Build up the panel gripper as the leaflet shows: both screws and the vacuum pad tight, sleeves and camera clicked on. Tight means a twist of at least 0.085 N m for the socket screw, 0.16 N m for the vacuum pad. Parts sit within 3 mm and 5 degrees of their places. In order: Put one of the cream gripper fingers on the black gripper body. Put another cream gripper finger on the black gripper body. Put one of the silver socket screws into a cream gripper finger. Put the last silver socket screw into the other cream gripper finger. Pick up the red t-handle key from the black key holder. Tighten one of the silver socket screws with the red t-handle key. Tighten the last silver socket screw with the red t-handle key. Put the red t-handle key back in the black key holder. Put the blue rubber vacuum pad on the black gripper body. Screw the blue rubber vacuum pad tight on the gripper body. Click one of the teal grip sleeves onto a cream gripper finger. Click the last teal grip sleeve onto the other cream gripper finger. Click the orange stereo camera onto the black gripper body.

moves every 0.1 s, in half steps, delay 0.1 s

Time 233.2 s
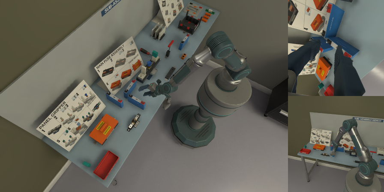C561 R513789411440577523568564465042e604660414

B472571500
B472571500
B471571500
B472570501
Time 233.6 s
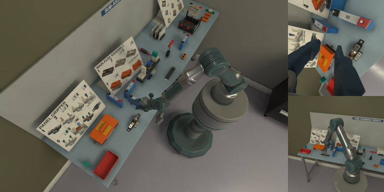C561 R500789383440577523568564465042e590659387

B472569501
B473567500
B474564500
B476561500
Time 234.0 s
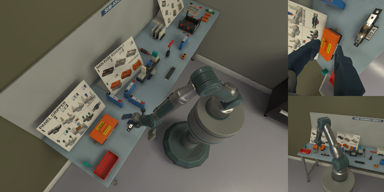C561 R486789356440577523568564465042e577659359

B477556500
B479551500
B481546500
B484540500
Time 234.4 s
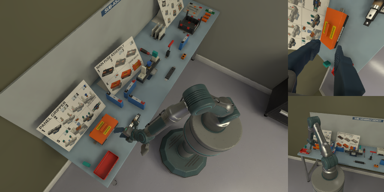C561 R476789334440577523568564465042e566659336

B487534500
B490527501
B492520500
B495512500
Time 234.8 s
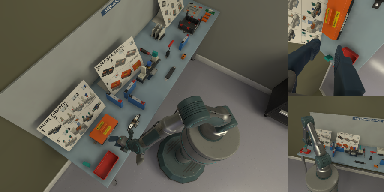C561 R469789321440577523568564465042e559659323

B498505500
hold
hold
R497502493
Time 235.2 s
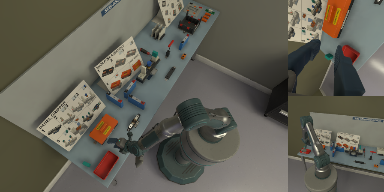C561 R469788319440577522568564465042e558659319

R488506484498502501500
R476512472491510504500
R464516462482522509500
R455518451470536516500
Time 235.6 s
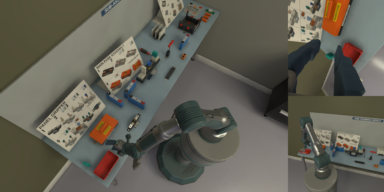C561 R465791315440576522565564459042e556662318

R447518445461546521500
R446518442457550522500
R446516442456552523500
R448516441455552526500
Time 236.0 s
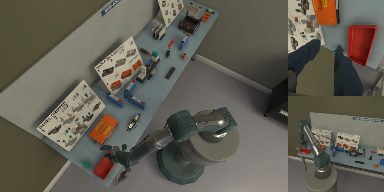C561 R453795304437574523537556426042e550671311

R447518443455552526500
R446522446456552523500
R445526449456552523500
R444532456457550525500
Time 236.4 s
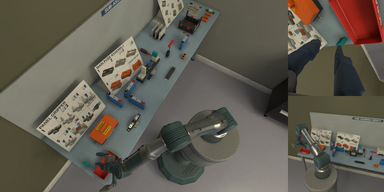C561 R441800293434570526496532405042e544683304

R447536463458548524500
R454536478467538518500
R464534490476526514500
R478526500488512508500
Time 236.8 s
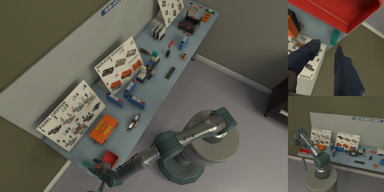C561 R431808287433568530463504407042e539699298

R488516503
hold
hold
hold
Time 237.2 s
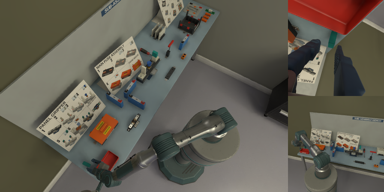C561 R428812287432567530460501408042e537705298

hold
R494512507499498503500
R484526512499496503500
R473536517
